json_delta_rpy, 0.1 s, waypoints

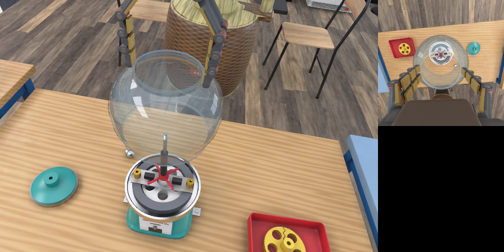R 715 36 1179, 0 0 -100, 6 -100 0, 110. Base. Camera 1051 134 1422, -68 -11 -73, -26 96 9

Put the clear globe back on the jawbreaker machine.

{"arm": {"position": {"x": -0.5, "y": -2.3, "z": -18.8}, "rotation": {"roll": 0.3, "pitch": -0.2, "yaw": -0.5}, "grip": 0.76}, "base": {"forward": 0.0, "left": -0.2, "turn_left": 0.0}}
